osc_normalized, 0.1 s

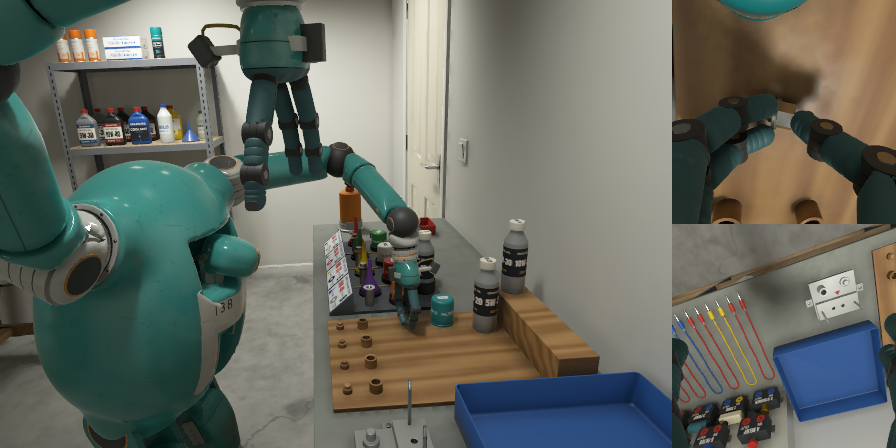R 388 -327 493, 0 0 -100, 0 100 0, 126, tips 0 -75 146, 12 74 147, -12 74 147. L 476 227 39, 9 -12 -99, 40 -90 15, 9, tips 0 13 145, 12 -13 146, -12 -14 146. Base. Camera 534 -736 572, -22 93 -29, 98 22 -4

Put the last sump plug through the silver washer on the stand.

[0.000, 0.000, 0.000, 0.000, 0.000, 0.000, -1.00, 0.000, 0.000, 0.000, 0.000, 0.000, 0.000, 0.000, 0.000, 0.000, -0.007, -0.006, 0.000, -0.015, 0.024, -0.038, 1.00, 0.000, 0.000, 0.000, 0.000, 0.000, 0.000, 0.000, 0.000, 0.000, 0.000, 0.000, 0.000]
